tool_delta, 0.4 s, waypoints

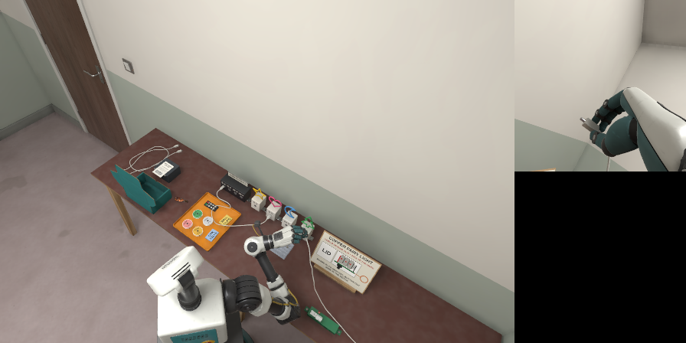R 251 1201 685, 92 38 13, 37 -93 5, 5, tips 16 35 124, 23 57 125, 6 52 125, -10 43 56, -22 41 51. Base. Camera 1617, 3 76 65, 100 -4 0

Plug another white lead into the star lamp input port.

R492502507500500500495t502523491i498487495m499489494r500499500l501499501 B520517505
